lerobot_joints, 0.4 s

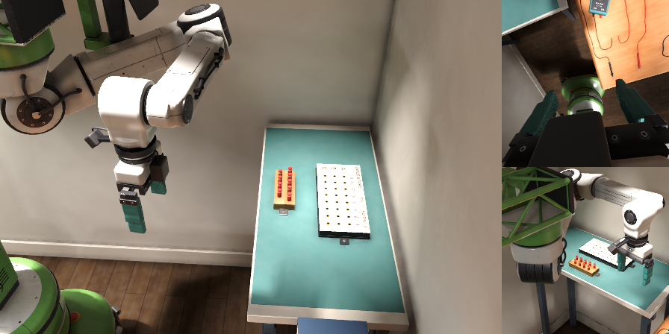R joints -40 101 79 129 -105 -92 -90, 604 -122 1156, 0 0 -100, 0 -100 0, 94. Torso joints 481. Base. Camera 935 -719 1778, -17 76 -63, 98 21 -1
{"j1.pos": -40.4, "j2.pos": 100.6, "j3.pos": 78.6, "j4.pos": 128.6, "j5.pos": -105.3, "j6.pos": -92.2, "j7.pos": -89.5, "grip.pos": 100, "t1.pos": 481.2, "forward.pos": 0.0, "left.pos": 0.0, "turn_left.pos": 0.0}

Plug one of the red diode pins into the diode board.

{"j1.pos": -40.4, "j2.pos": 100.5, "j3.pos": 78.6, "j4.pos": 128.6, "j5.pos": -105.3, "j6.pos": -92.2, "j7.pos": -89.5, "grip.pos": 100, "t1.pos": 481.2, "forward.pos": 47.5, "left.pos": 54.4, "turn_left.pos": 0.1}
